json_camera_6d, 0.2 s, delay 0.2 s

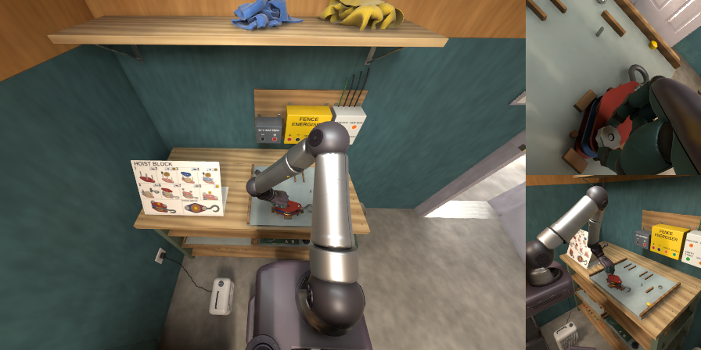R 79 148 885, 0 63 78, 98 -16 13, 10, tips 14 30 124, 17 64 125, 7 45 63, -10 43 56, -22 42 51. Base. Camera 866, 0 -63 -78
{"arm": {"position": [0.079, 0.148, 0.885], "rotation": [-0.204, -0.763, 0.614, 0.979, -0.159, 0.127], "gripper": 0.010, "thumb": [0.014, 0.030, 0.124], "index": [0.017, 0.064, 0.125], "middle": [0.007, 0.045, 0.063], "ring": [-0.010, 0.043, 0.056], "little": [-0.022, 0.042, 0.051]}, "base": [0.000, 0.000, 0.000]}

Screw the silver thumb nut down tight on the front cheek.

{"arm": {"position": [0.078, 0.147, 0.885], "rotation": [-0.153, -0.769, 0.620, 0.988, -0.119, 0.096], "gripper": 0.000, "thumb": [0.023, 0.065, 0.108], "index": [0.021, 0.031, 0.109], "middle": [0.007, 0.045, 0.063], "ring": [-0.010, 0.043, 0.056], "little": [-0.022, 0.042, 0.050]}, "base": [0.000, 0.000, 0.000]}
